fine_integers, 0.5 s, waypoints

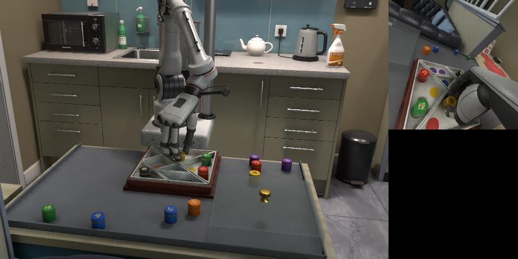R 520 132 849, 0 0 -100, 85 -53 0, 26, tips 22 42 177, 34 88 178, 9 90 178, -14 61 79, -31 60 72. Base. Camera 1637 336 1363, -93 -13 -36, -15 99 2
52029,13221,84937,27506,15148,-22,2605,2190,4163,17650,3365,8826,17764,876,8970,17829,-1420,6089,7945,-3125,5977,7231,0,0,0

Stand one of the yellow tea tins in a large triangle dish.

52024,13213,84916,27414,15278,3,3318,2176,3745,17683,3391,9220,17794,878,9348,17866,-1474,6044,7975,-3073,5972,7238,-1,32,-1
